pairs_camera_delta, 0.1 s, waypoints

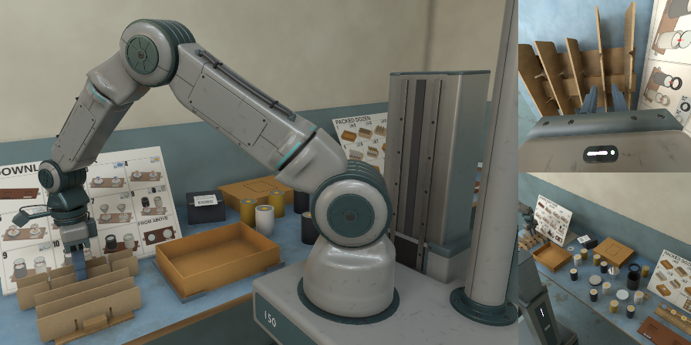R -394 218 797, 3 97 26, -55 -20 81, 26. Base. Camera 469, -3 -96 -27

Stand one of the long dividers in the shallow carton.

position x=+2 y=+7 z=+2 rotation rx=+0.6 ry=+0.5 rz=+0.2 | base forward=+0 left=+0 turn_left=+0.0
